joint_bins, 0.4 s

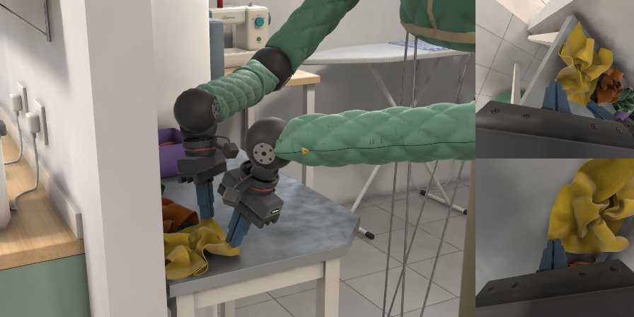R joints 43 5 -63 76 45 -89 -77, 737 181 48, -5 12 -99, 72 70 5, 2. L joints 27 53 -48 100 63 -60 64, 724 341 56, 23 -31 -92, 46 -80 39, 2. Torso joints 892. Base. Camera 1019 1442 560, -25 -92 -30, -96 27 -2

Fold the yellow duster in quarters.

123 137 136 152 127 126 146 0 124 132 134 146 113 119 176 3 128 128 128 128
